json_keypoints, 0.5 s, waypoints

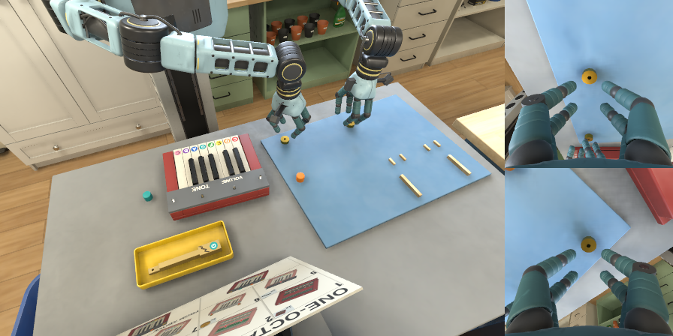R 422 183 53, -7 9 -99, -82 -57 0, 34, tips 19 -25 131, 19 25 131, -19 25 131, -19 -25 131. L 466 359 56, -2 -16 -99, 98 -18 1, 34, tips 19 25 131, 19 -25 131, -19 -26 131, -19 25 131. Base. Camera 922 -153 630, -57 24 -79, 45 89 -5
{"right": {"points": [429.4, 172.0, 172.7, 443.8, 198.5, 53.5, 399.3, 168.0, 53.5], "thumb": [18.6, -25.1, 130.8], "index": [18.6, 25.0, 130.9], "middle": [-18.6, 24.9, 131.2], "ring": [-18.6, -25.0, 131.2]}, "left": {"points": [469.3, 378.4, 174.4, 492.9, 354.2, 56.1, 440.0, 364.0, 55.8], "thumb": [18.9, 25.1, 131.1], "index": [18.6, -24.9, 130.9], "middle": [-18.6, -25.7, 130.9], "ring": [-18.6, 25.4, 131.3]}, "base": [0.0, 0.0, 0.000]}

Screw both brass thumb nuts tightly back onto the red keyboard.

{"right": {"points": [430.5, 171.8, 145.0, 445.1, 198.4, 25.8, 400.5, 167.8, 25.8], "index": [18.6, 24.7, 130.8], "middle": [-18.6, 25.5, 130.6], "ring": [-18.6, -25.7, 130.4]}, "left": {"points": [470.4, 378.0, 146.4, 493.7, 353.7, 28.1, 440.6, 363.5, 27.9], "index": [18.6, -24.6, 130.8], "middle": [-18.6, -25.5, 130.7], "ring": [-18.6, 25.2, 131.3]}}
